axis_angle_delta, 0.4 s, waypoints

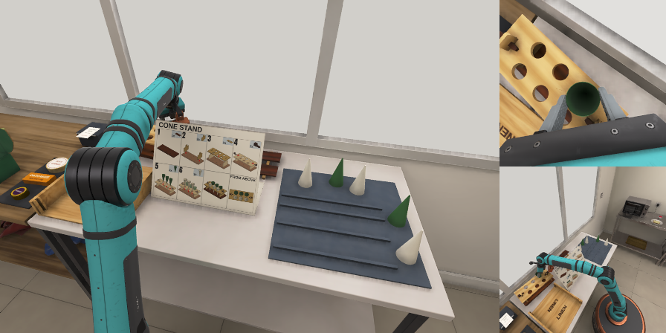R 907 266 143, 26 30 -92, 76 -65 0, 55. Camera -16 -319 700, 77 18 -61, 24 -97 1

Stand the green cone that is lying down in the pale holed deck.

position: 0.0 0.0 -1.0; gripper: 7.0
